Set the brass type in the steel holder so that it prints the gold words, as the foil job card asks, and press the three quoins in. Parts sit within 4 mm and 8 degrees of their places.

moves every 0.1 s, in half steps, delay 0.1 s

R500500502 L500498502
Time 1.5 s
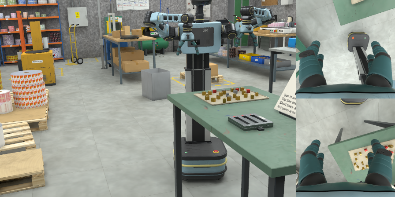C515 R565564793500600500600500497111t519434631i519566631m481566631r481434631e506509843 L664557808499600500400499503112t519566631i519434631m481434631r481566631e717514863

R500494502 L500494502
R500484502e502486498 L498484502e498486498
R497470504e500472498 L497470504e498470498
R497452504e500456498 L497452504e498452498
R497438504e502444500 L499438504e498442498
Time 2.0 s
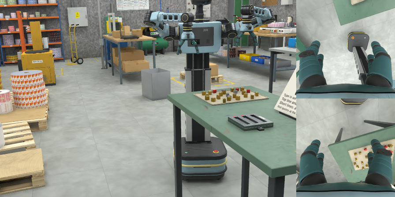C515 R565562793500600500600500497111t519434631i519566631m481566631r481434631e507507843 L664555808499600500400499503112t519566631i519434631m481434631r481566631e717513863

R499430504e502440500 L499430504e496438497
R500434502e502440498 L500434502e496440497
R500440502e502442498 L500438502e498440498
R498440502e502442498 L500440502e498440498
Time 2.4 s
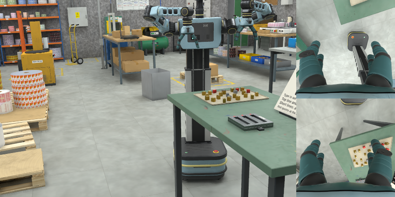C515 R565552794500600500600500497111t519434631i519566631m481566631r481434631e506498843 L664545808499600500400499503112t519566631i519434631m481434631r481566631e716504863

R498440502e502442498 L498440502e498440498
R498442502e500444498 L497442504e498442498
R499442504e500444498 L497442504e498442498
R499444504e500444498 L499442504e498442498
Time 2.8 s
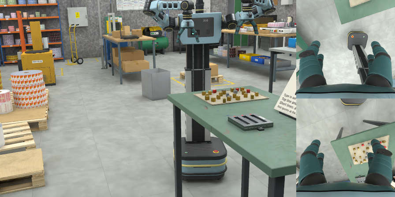C515 R565544793500600500600500497111t519434631i519566631m481566631r481434631e507489843 L665537808499600500400499503112t519566631i519434631m481434631r481566631e716494863

R499442504e502442498 L500442502e498440498
R498444502e502444498 L500442502e498442498
R498450502e500448498 L500450502e500444498
R498464502e501456496 L497464504e500454498
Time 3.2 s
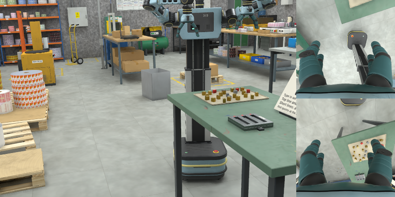C515 R565534793500600500600500497111t519434631i519566631m481566631r481434631e507480843 L665527808499600500400499503112t519566631i519434631m481434631r481566631e716485863

L497480504
hold
hold
hold
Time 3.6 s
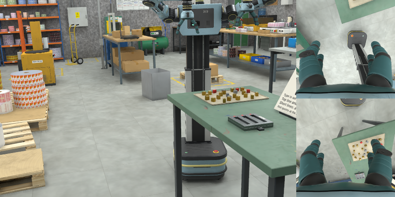C515 R565530793500600500600500497111t519434631i519566631m481566631r481434631e506474843 L664522808499600500400499503112t519566631i519434631m481434631r481566631e717480863

R469506515 L514508511
R439516526 L532520518
R410528540 L546532526
R394534549 L553538533500500498500
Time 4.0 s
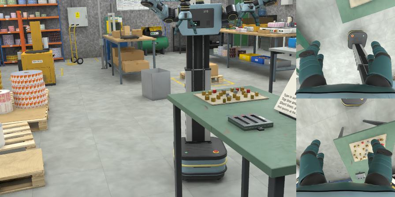C515 R562531794500600500600500497111t519434631i519566631m481566631r481434631e503475845 L666524809499600500400499503112t519566631i519434631m481434631r481566631e718481864

R380540559 L562546539
R371544569 L568552544
R362550582 L577558550
R356554595 L579564558
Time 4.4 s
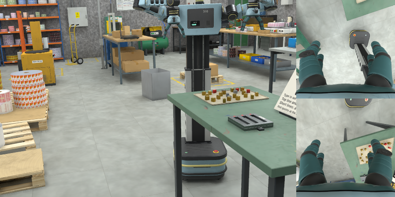C515 R544537802500600500600500497111t519434631i519566631m481566631r481434631e489481856 L676531814500600500400500503112t519566631i519434631m481434631r481566631e723491872

R354558609 L584568565
R354560621 L585572571
R356564630 L585574575e497588611
R363566637 L584576579e488566622
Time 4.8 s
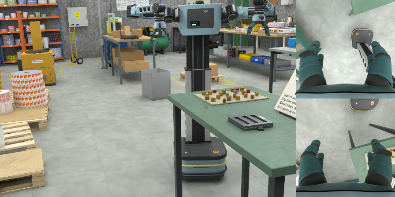C515 R518547820501600499600499497111t519434631i519566631m481566631r481434631e474495879 L690542824499600500400499503112t519566631i519434631m481434631r481566631e727508886

R375566641 L581576583500500498500e479538634
R385566643e546592694 L579574584e473514633
R397564643e564550687 L575572584e464500628
R405560640e576516673 L571570583
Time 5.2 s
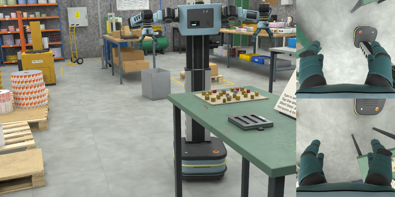C515 R499558841502600499600498497111t519434631i519566631m481566631r481434631e474516909 L702555837499600499400499503112t519566631i519434631m481434631r481566631e724517906

R416554634e583490656 L564564580
R426550623e585478634 L554560574
R439546609e577464606 L544554566
R449542597e569458583 L537548557
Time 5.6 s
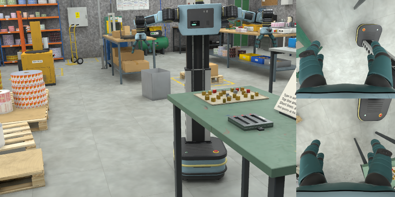C515 R486566861501600499600499497111t519434631i519566631m481566631r481434631e487518935 L712565849500600499400500503112t519566631i519434631m481434631r481566631e717518923

R460534580e556454562 L530540548
R469528564e543452546 L524534539
R478520545e530458529 L518524527e481490527
R487514530e519468517 L511516518e491480519
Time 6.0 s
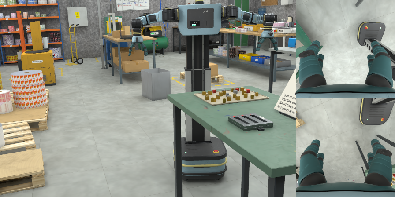C515 R480571873501600500600499497111t519434631i519566631m481566631r481434631e497511947 L717571856500600499400500503112t519566631i519434631m481434631r481566631e711518932

R493506517e512480512 L507510509
R497504508
hold
L500500500
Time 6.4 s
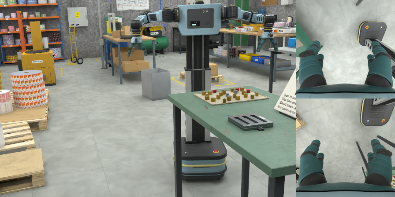C515 R479573877500600500600500497111t519434631i519566631m481566631r481434631e499507949 L718573859500600500400500503112t519566631i519434631m481434631r481566631e710516934

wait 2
B500499500
B502495502
B504489503
B506483505
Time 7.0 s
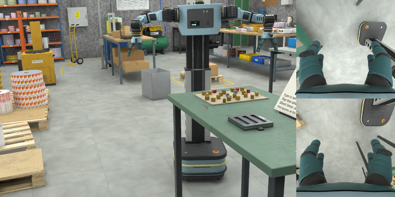C515 R478573877500600500600500497111t519434631i519566631m481566631r481434631e498507949 L718573859500600500400500503112t519566631i519434631m481434631r481566631e709516935

B508478507
B511472509
B513467510
B514462512
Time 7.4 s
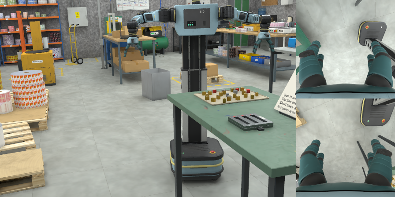C515 R470573871500600500600500499111t519434631i519566631m481566631r481434631e488507944 L710573858500600499400500501112t519566631i519434631m481434631r481566631e700516934

B516457513
B518452515
B520448516
R495502497 B521445517
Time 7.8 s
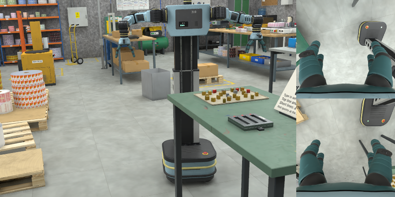C515 R454573860500600500600500502111t519434631i519566631m481566631r481434631e469507934 L694573856500600499400500498112t519566631i519434631m481434631r481566631e681516931

B522442518
B524438519
B525435520
B526433521
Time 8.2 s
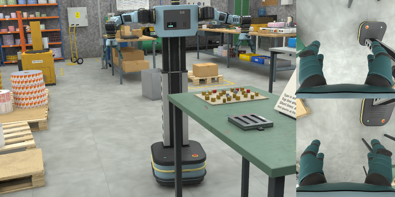C515 R435573846500600500600500507111t519434631i519566631m481566631r481434631e444507918 L675573853500600500400500493112t519566631i519434631m481434631r481566631e655516927

B526432522
B527430522
B527429522
B528428522
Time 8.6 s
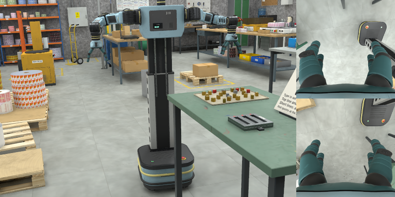C515 R407573823500600500599500514111t519434631i519566631m481566631r481434631e415507898 L646573847500600500401500486112t519566631i519434631m481434631r481566631e625516920

B528429522
B527429522
B527430521
B526432521
